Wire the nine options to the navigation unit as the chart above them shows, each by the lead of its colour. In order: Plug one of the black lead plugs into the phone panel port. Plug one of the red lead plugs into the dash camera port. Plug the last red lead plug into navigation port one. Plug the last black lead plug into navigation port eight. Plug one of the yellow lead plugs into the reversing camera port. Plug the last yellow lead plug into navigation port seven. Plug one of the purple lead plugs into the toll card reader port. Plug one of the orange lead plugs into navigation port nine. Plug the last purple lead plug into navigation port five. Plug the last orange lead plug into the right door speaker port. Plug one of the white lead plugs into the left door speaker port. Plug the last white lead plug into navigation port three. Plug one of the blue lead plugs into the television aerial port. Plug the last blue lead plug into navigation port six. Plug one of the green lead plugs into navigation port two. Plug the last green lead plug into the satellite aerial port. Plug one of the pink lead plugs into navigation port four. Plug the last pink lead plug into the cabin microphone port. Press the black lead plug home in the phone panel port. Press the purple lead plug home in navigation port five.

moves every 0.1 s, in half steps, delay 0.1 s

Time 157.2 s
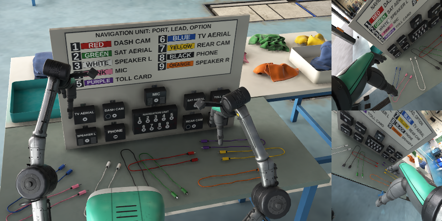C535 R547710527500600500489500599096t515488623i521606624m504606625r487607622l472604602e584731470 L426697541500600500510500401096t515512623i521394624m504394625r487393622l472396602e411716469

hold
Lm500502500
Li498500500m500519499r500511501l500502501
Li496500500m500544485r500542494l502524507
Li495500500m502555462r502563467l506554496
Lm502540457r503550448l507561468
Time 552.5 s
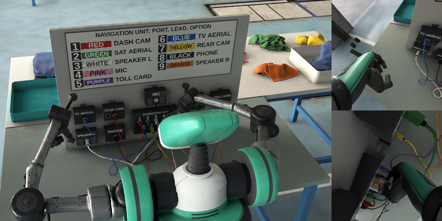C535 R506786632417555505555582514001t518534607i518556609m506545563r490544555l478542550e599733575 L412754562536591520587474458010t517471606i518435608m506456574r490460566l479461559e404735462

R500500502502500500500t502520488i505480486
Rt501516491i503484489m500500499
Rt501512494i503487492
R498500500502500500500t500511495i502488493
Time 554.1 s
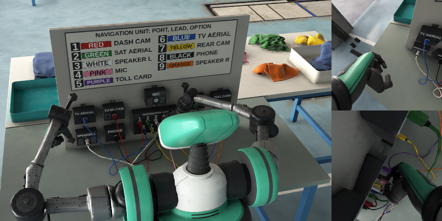C535 R506786634416554506555582516001t514534607i518556610m506545563r490544555l478542550e598733575 L412753562536591520587474458010t517471606i518435608m506456574r490460566l479461559e404735462

R496498516
R496496517502500500500
R495494519
R497492520
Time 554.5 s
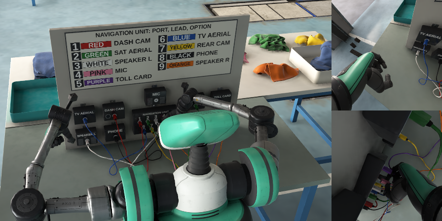C535 R505786634416555506555582516001t513535606i518556610m506545563r490544555l478542550e597733575 L412753562536591520587474458010t517471606i518435608m506456574r490460566l479461559e404735462

R497492520
R498492518
R496492516
R496492516
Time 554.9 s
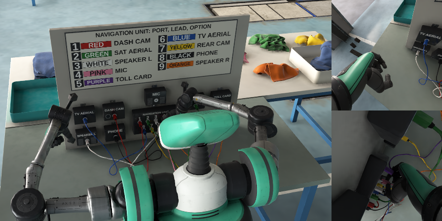C535 R505786636416554507555582517001t511535606i519556610m506546563r490544555l478542550e597733575 L412753562536591520587474458010t517471606i518435608m506456574r490460566l479461559e404735462

R496492516
R496492516
R496494516
R496494516
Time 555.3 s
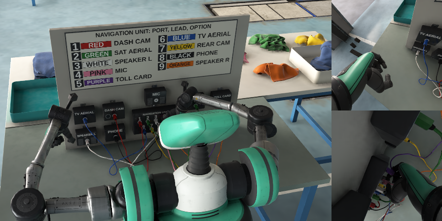C535 R505785637416554507555582517000t510536606i519556610m506546563r490544555l478542550e596733575 L412753562536591520587474458010t517471606i518435608m506456574r490460566l479461559e404735462

R496494516
R496494516
hold
hold
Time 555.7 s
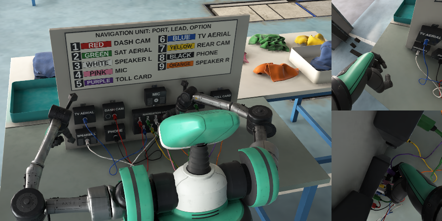C535 R505785637416554507554582517000t509536606i519556610m506546563r490544555l478542550e596733575 L412753562536591520587474458010t517471606i518435608m506456574r490460566l479461559e404735462

hold
hold
hold
hold
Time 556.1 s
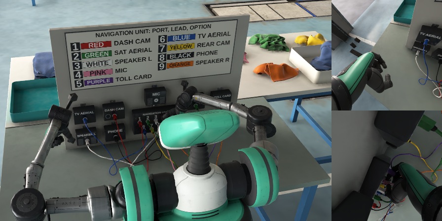C535 R505785637416554508554582517000t509536606i519556610m506546563r490544555l478542550e595733575 L412753562536591520587474458010t517471606i518435608m506456574r490460566l479461559e404735462

hold
hold
hold
R499496506
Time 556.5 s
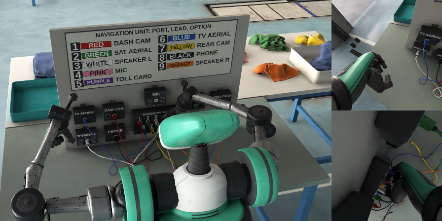C535 R504785637416554507554582517000t509536606i519556610m506546563r490544555l478542550e595733575 L412753562536591520587474458010t517471606i518435608m506456574r490460566l479461559e404735462

R498498501
R499498496
R501500488
R505498481
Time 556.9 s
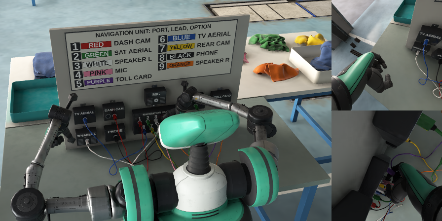C535 R505785637416554508554582517000t510535606i519556610m506546563r490544555l478542550e596733575 L412753562536591520587474458010t517471606i518435608m506456574r490460566l479461559e404735462

R506498475
R507498471
R508498469t508520488i505479484
R507498471t507516491i503483488m500500499
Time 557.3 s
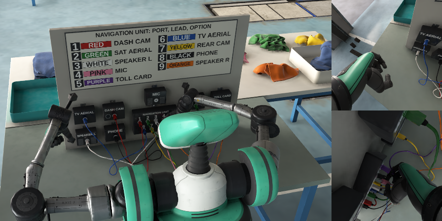C535 R506785632416554507554582517001t512535606i519556610m506545563r490544555l478542550e600733575 L412754562536591520587474458010t517471606i518435608m506456574r490460566l479461559e404735462

R507500473t507512494i503487491r500500499e516490496
Ri502487492
R501500494t506512494i503487492r500500501
Rr500500501
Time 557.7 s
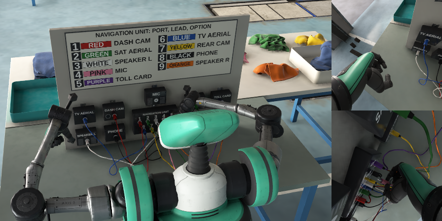C535 R507785627416554507555582517001t514534607i519556610m506545562r490543555l478542550e604731573 L412754562536591520587474458010t517471606i518435608m506456574r490460566l479461559e404735462

hold
hold
hold
hold
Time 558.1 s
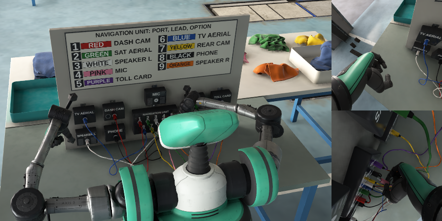C535 R507785627416554507555582517002t515534607i518556610m506545562r490543556l478542550e604731573 L412754562536591520587474458010t517471606i518435608m506456574r490460566l479461559e404735462

hold
hold
R509486480501502494500
R518472461505504487500
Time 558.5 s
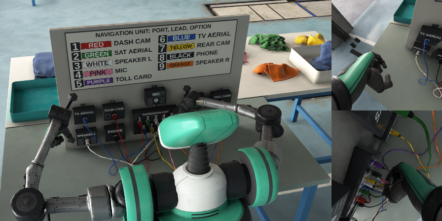C535 R507785627416554507555582517002t515534607i518556610m506545562r490543556l478542550e604731573 L412754562536591520587474458010t517471606i518435608m506456574r490460566l479461559e404735462

R523462450508506484500t502514493i503486491m500500501
R522462446506506483500t503516491i504485489
R524464444506506483500t503518490i504483488
R528464447506504483500t504520488i505481486
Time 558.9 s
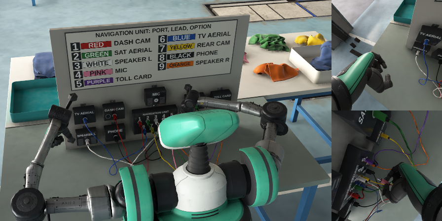C535 R511779617422562512563575518002t515534607i518556610m506545563r490543556l478542550e608725571 L412753562536591520587474458010t517471606i518435608m506456574r490460566l479461559e404735462

R539466452504506483500t504522486i505479484
R550470459505506481500t504523485i505478482
R564478469506506477500
R576484478506506477500e533476475
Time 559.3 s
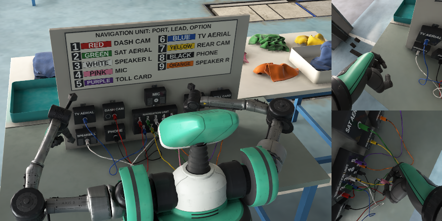C535 R519772608431570518573566519002t515534607i518556610m506545563r490543556l478542550e613720568 L412754562537591520587474458010t517471606i518435608m506456574r490460566l479461559e404735462

R582488486504506476500
R585492489504506476500
R584494492503506478500
R585496497503506478500
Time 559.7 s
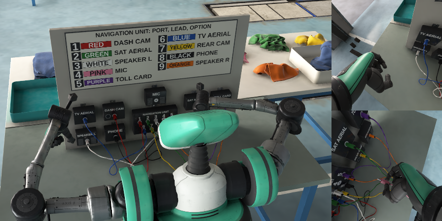C535 R536770604445580524583552518001t515534607i519556610m506545563r490543556l478542550e621717563 L412754562537591520587474458010t517471606i518435608m506456574r490460566l479461559e404735462

R584498501503506478500
R585500505503506480500
R584502511502506482500
R583504515502506484500
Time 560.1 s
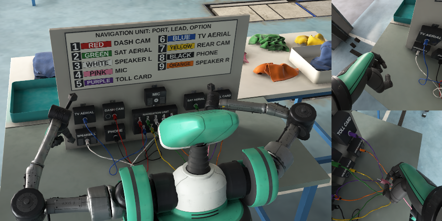C535 R555770604457586528590539516001t515534607i519556610m506545563r490543556l478542550e630719557 L412754562537591520587474458010t517471606i518435608m506456574r490460566l479461559e404735462

R581508521502506484500e530508472
R583510523502506484500
R580510526501506486500
R580512526501506488500
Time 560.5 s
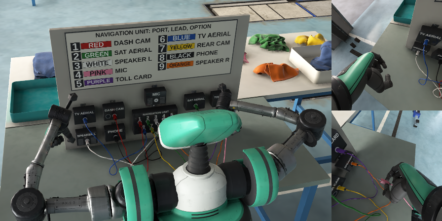C535 R572771609468590531595529513001t515534607i519556610m506545563r490543556l478542550e637721551 L412753562536591520587474458010t517471606i518435608m506456574r490460566l479461559e404735462

R579512528501506488500
R578512528501506486500t503521487i504479484
R578512528501506486500t503519489i504481486
R577514530501506488500t503521487i504479484
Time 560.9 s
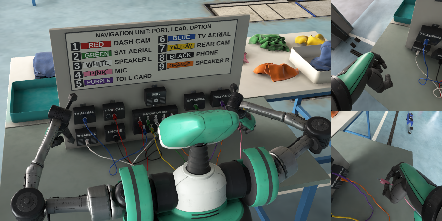C535 R589774615478592532597520510001t515534607i519556610m506545563r490543556l478542550e642726546 L412754562536591520587474458010t517471606i518435608m506456574r490460566l479461559e404735462

R572522533501506488500t503520488
R565532537501506488500t504521487
R554542540501506488500t504523486i505477482
R541548541502504490500e492500516
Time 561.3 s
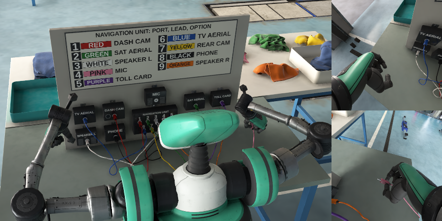C535 R605779622487593533599512506001t515534607i519556610m506545563r490543556l478542550e644729543 L412753562536591520587474458010t517471606i518435608m506456574r490460566l479461559e404735462

R527554542502504492500e481496524
R516556543502504492500
R510562544502504492500
R506564543501504494500
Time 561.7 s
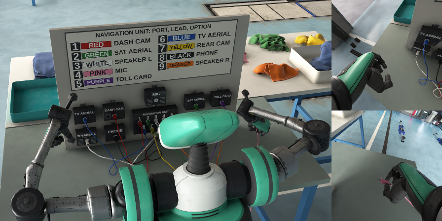C535 R612790631494594534600505503001t514534607i518556610m506545563r490543556l478542550e641729548 L412753562536591520587474458010t517471606i518435608m506456574r490460566l479461559e404735462

R504564540501504496500
R503562538501502496500
R501556529501502496500
R499548520
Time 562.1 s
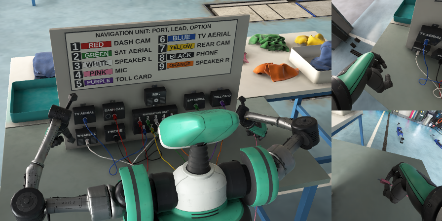C535 R614804639499594534600501500001t514534607i518556610m506545563r490543556l478542550e634731556 L412754562536591520587474458010t517471606i518435608m506456574r490460566l479461559e404735462

R497540512
R498538508t504521488i505478483
R499538506t503516491i504482487m500500499r500500499
R499536504t502512494i503486490e484508515
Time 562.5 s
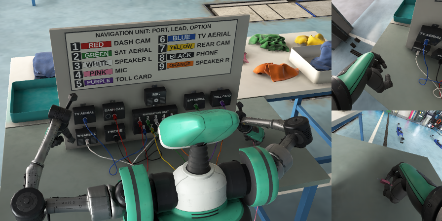C535 R614814642500594534600500500001t514534607i518556610m506545563r490543556l478542550e629735560 L412754562536591520587474458010t517471606i518435608m506456574r490460566l479461559e404735462

R500522502t502511494
Ri503487491
Rt502514493i503485490
Rt503516492i504483488m500500501
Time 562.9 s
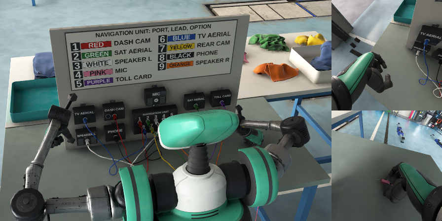C535 R614818643500594535600500500002t514534607i518556610m506545562r490543555l478542550e628735562 L412754562537591520587474458010t517471606i518435608m506456574r490460566l479461559e404735462

Rt503518491i504481487
Rt503520489i504480485
Rt504521488i505478484r500500501
Rt504522487i505477483
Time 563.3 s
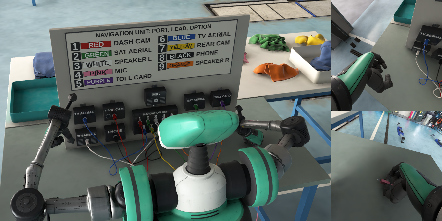C535 R614818643500594535600500500001t514534607i519556609m506545563r490543555l478542550e628735562 L412754562536591520587474458010t517471606i518435608m506456574r490460566l479461559e404735462

hold
hold
hold
hold
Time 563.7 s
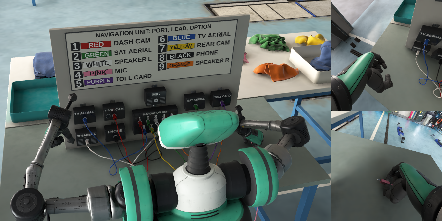C535 R614818643500594535600500500001t514534606i519556609m506545563r490543556l478542550e628735562 L412754562536591520587474458010t517471606i518435608m506456574r490460566l479461559e404735462

hold
hold
hold
hold
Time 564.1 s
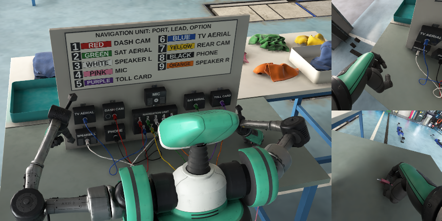C535 R614818643500594535600500500001t514534606i519556610m506545563r490543556l478542550e628735562 L412754562536591520587474458010t517471606i518435608m506456574r490460566l479461559e404735462

hold
hold
hold
hold
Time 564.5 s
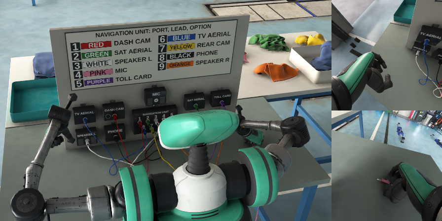C535 R614818643500594535600500500001t514534606i519556610m506545563r490543556l478542550e628735562 L412754562536591520587474458010t517471606i518435608m506456574r490460566l479461559e404735462

hold
Rt502512494i503487492
Rt499500500i500499500
Rt500499500i500501500
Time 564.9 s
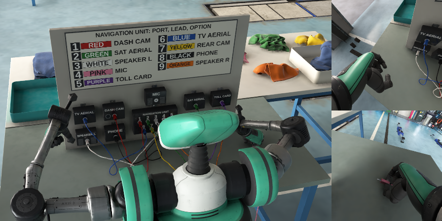C535 R614818643500594535600500500001t514534606i518556609m506545563r490543556l478542550e628735562 L412753562536591520587474458010t517471606i518435608m506456574r490460566l479461559e404735462

Rt500498500i500502500
Rt500497500i500502500
R500504498t500497501i500503500
Rt501491500i499511499m500499504r500498503l500500502
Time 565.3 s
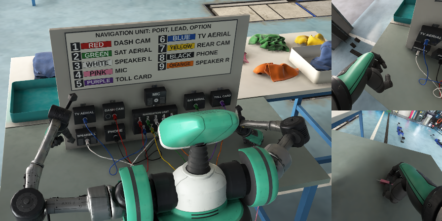C535 R613818643500594534600500500005t514532606i518558609m506545563r490543556l478542550e627736562 L412754562536591520587474458010t517471606i518435608m506456574r490460566l479461559e404735462

Rt502489501i499512498m500498507r500499503l501498505
Rt503490501i499507499m500498507r500498506l501497506
Rt503494500i500500499m500500506r500500504l500499503
R500496500i500498500m500500504r500500502l500500502
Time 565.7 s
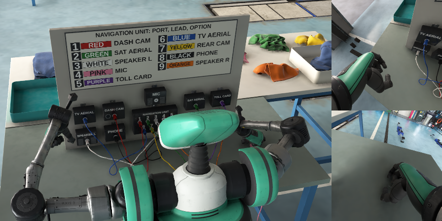C535 R614819643500594534600500500020t516522607i517569608m506543569r490541560l478540555e628736562 L412753562536591520587474458010t517471606i518435608m506456574r490460566l479461559e404735462

R500492500t501501499m500500503r500500502l500500502
R500490500t500506500m500500502
Rt499507499r500500502
Rr500500502l501500501
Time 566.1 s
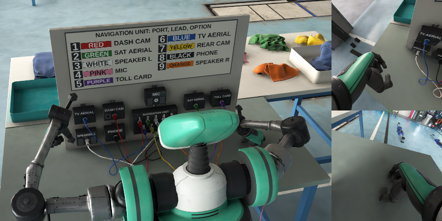C535 R613818643500594534600500500019t518521606i517568608m506543574r490541563l478540558e628735562 L412753562536591520587474458010t517471606i518435608m506456574r490460566l479461559e404735462

Rt500503500
Rl501500501
Rr500499501
R500498500l500499501
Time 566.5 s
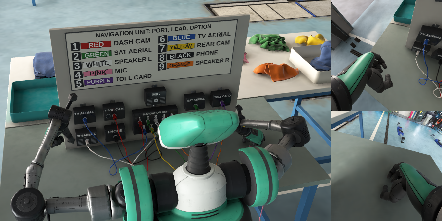C535 R614817643500594534600500500014t517527606i517568608m506544574r490541565l479540559e628735562 L412754562536591520587474458010t517471606i518435608m506456574r490460566l479461559e404735462

hold
hold
hold
hold
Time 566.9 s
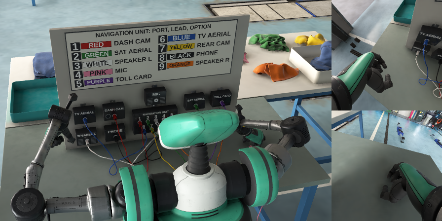C535 R613817643500594534600500500013t518527606i517568608m506544574r490540566l479539560e628735562 L412754562536591520587474458010t517471606i518435608m506456574r490460566l479461559e404735462

hold
hold
hold
hold
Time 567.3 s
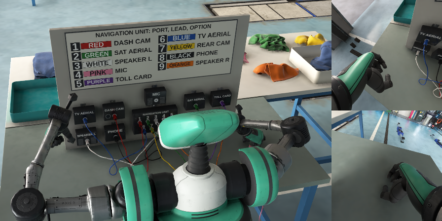C535 R613817643500594534600500500013t518527606i517568608m506544574r490540566l479539560e628735562 L412754562536591520587474458010t517471606i518435608m506456574r490460566l479461559e404735462

hold
hold
hold
hold
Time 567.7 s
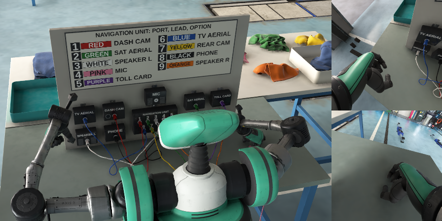C535 R613817643500594534600500500013t518527606i517568608m506544574r490540566l479539560e628735562 L412754562536591520587474458010t517471606i518435608m506456574r490460566l479461559e404735462

hold
hold
hold
hold
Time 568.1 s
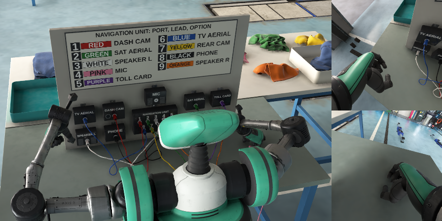C535 R613817643500594534600500500013t518527606i517568608m506544574r490540566l479539560e628735562 L412754562536591520587474458010t517471606i518435608m506456574r490460566l479461559e404735462

hold
hold
hold
hold
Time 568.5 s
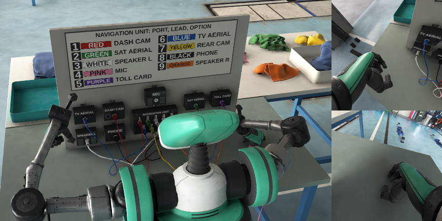C535 R613817643500594534600500500013t518527606i517568608m506544574r490540566l479539560e628735562 L412754562536591520587474458010t517471606i518435608m506456574r490460566l479461559e404735462

hold
hold
hold
hold
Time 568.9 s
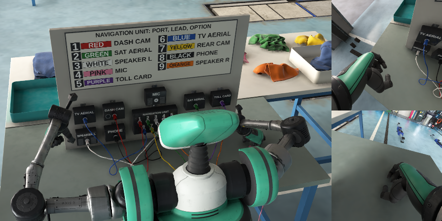C535 R613817643500594534600500500013t518527606i517568608m506544574r490540566l479539560e628735562 L412754562536591520587474458010t517471606i518435608m506456574r490460566l479461559e404735462

R500478494t500501500i500499500
R499458487500496498500t500503499i500497499m500500499r500500499l500500499
R495462464502488499500t500501500i500499500m499500500r499500500l501500500
R490484440502482500500m500500501r500500501
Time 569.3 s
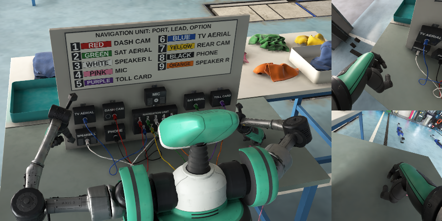C535 R613813642500594535600500501012t518528606i517567608m506544574r490540566l479539559e630734560 L412754562536591520587474458010t517471606i518435608m506456574r490460566l479461559e404735462

R488498427502480500500m500500501r500500501e555514444
R487500429500478500500
R489502437500480500500
R490500450502484500500
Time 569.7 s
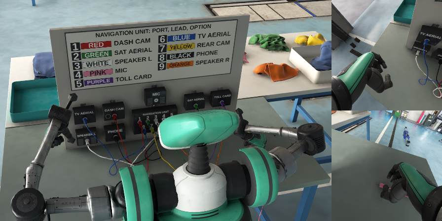C535 R611811628495593535599500515012t518528606i517566608m506543574r490540566l479539560e641735549 L412754562537591520587474458010t517471606i518435608m506456574r490460566l479461559e404735462

R493500469
R499500489
hold
hold
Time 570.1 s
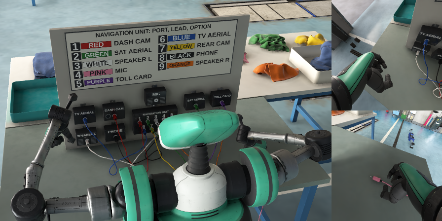C535 R609811621492593536598500522012t518528606i517566608m506543574r490540566l479539560e645736543 L412753562536591520587474458010t517471606i518435608m506456574r490460566l479461559e404735462

R503514521498500500500
R507528539498502500500
R503536538
R500532523
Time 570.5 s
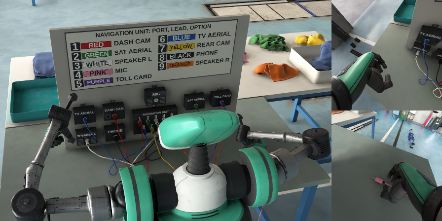C535 R610814625493593535598500521012t518528606i517566608m506543574r490540566l479539560e643736547 L412753562536591520587474458010t517471606i518435608m506456574r490460566l479461559e404735462

R500518508
hold
hold
hold
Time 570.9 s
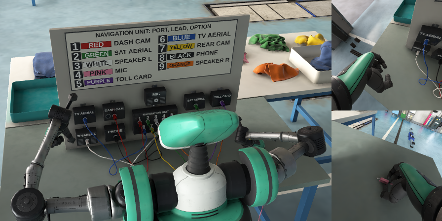C535 R610818628493593535598500521012t518528606i517566608m506543574r490540566l479539560e640737550 L412754562536591520587474458010t517471606i518435608m506456574r490460566l479461559e404735462

R500506500
R500510500t500503500i500497500
R500508500t500505500i501495500
hold
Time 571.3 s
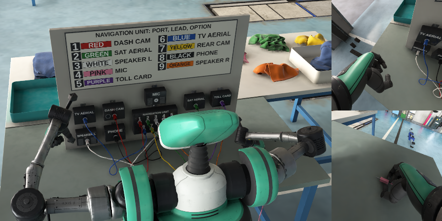C535 R610819628493593535598500521011t518529606i517566608m506543574r490540566l479539560e640737550 L412754562536591520587474458010t517471606i518435608m506456574r490460566l479461559e404735462

Ri501495500
Ri500495500
Ri500495500
Rt500501499i500497498m500500499r500500499
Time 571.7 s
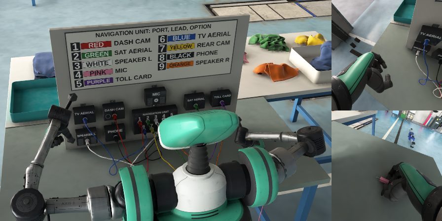C535 R610819628493593535598500521004t518533606i518560608m506543574r490540566l479539560e640737550 L412754562536591520587474458010t517471606i518435608m506456574r490460566l479461559e404735462

Rt501509495i502491494m500500497r500500497l500500498
Rt501517491i503485490l500500497
Rt501518490i503484490m500500497r500500497
Rt502519491i503483491m500500497r500500497l501500497
